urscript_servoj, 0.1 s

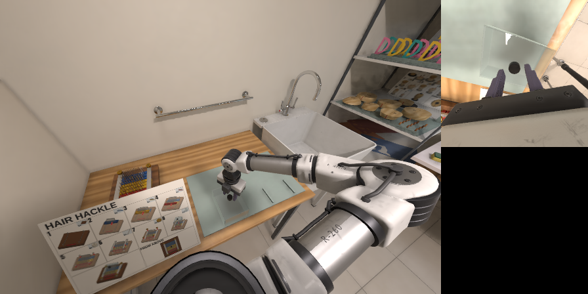R joints 79 106 -108 128 92 -66 93, 592 -122 875, 0 0 -100, -73 -69 0, 42. Torso joints 674. Base. Camera 252 -15 1473, 74 -14 -66, -18 -98 0
servoj([1.3814, 1.8498, -1.8857, 2.2418, 1.6056, -1.1521, 1.6222])
rq_move(158)
set_torso([0.674])
set_base([0.000, 0.000, 0.0000])

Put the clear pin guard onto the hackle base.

servoj([1.3666, 1.8247, -1.9273, 2.2288, 1.5638, -1.1341, 1.6317])
set_torso([0.675])
